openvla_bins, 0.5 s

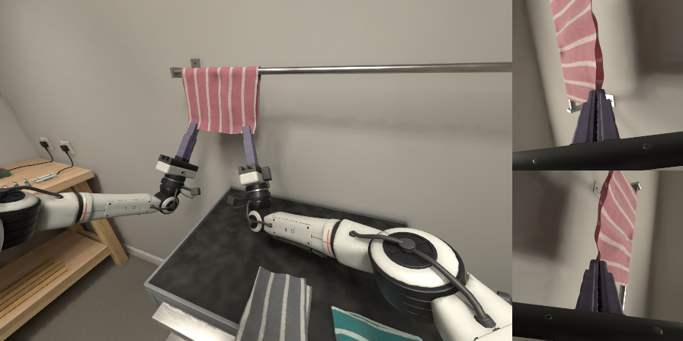R -27 -118 510, -17 -96 21, -27 -16 -95, 2. L -202 -142 560, 33 -94 7, 27 17 95, 2. Base. Head 15 28. Camera 1400, 0 -88 -47

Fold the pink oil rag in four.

128 137 125 87 121 141 6 127 134 128 88 121 141 6 128 128 128 128 128
